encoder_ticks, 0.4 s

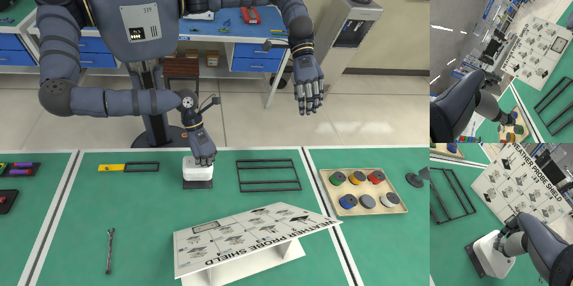R joints 77 13 -94 89 40 -73 79, 572 47 154, 0 0 -100, 99 13 0, 3, tips 17 34 125, 16 59 126, 6 44 77, -9 40 68, -21 39 62. L joints 109 74 -108 105 77 -34 0, 610 347 347, 42 10 -90, -77 56 -30, 92, tips 15 6 124, 21 -101 125, 4 -100 126, -12 -101 122, -27 -97 106. Torso joints 767. Camera 900 -137 763, -50 32 -80, 45 89 8
2919,2192,981,3066,2507,1217,2942,3,17,34,125,16,59,126,6,44,77,-9,40,68,-21,39,62,3291,2888,821,3239,2924,1662,2052,92,15,6,124,21,-101,125,4,-100,126,-12,-101,122,-27,-97,106,767

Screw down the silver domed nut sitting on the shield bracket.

2919,2192,981,3066,2507,1217,2942,0,5,37,125,27,57,126,6,44,77,-9,40,67,-21,39,61,3290,2888,821,3239,2924,1662,2051,91,15,6,124,21,-101,125,4,-100,126,-12,-100,121,-28,-100,105,767
